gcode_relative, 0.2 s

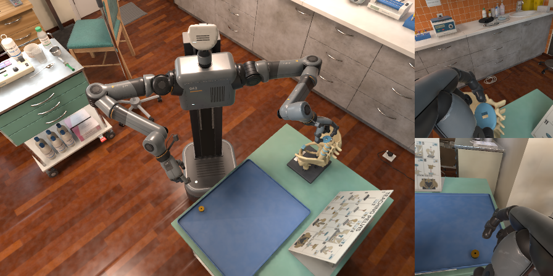R 483 -145 225, -12 45 -89, 99 15 -6, 28, tips 17 16 108, 27 77 109, 6 43 74, -13 40 67. L 440 494 322, 43 23 -87, 45 -89 -1, 24, tips 17 -18 108, 26 -74 109, 6 -45 64, -14 -43 57. Base. Camera 1100 -79 1389, -57 4 -82, 11 99 -3

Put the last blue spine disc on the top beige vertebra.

T1 G91 G1 X0.0 Y0.0 Z0.0 A0.0 B0.0 C0.0 S27.6
T2 G91 G1 X-10.6 Y30.3 Z-8.1 A-1.8 B0.2 C8.0 S9.0
